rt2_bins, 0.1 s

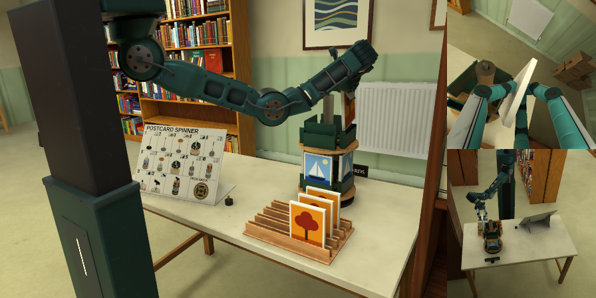R 651 -303 1130, 82 8 -56, 7 -100 -3, 5, tips 0 -18 152, 6 4 149, -6 3 152. Base. Camera -429 -679 1333, 71 62 -32, 64 -77 -8

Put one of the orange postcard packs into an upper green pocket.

0 126 128 126 128 128 128 255 128 128 128 128 128 128 128 128 128 128 128 128
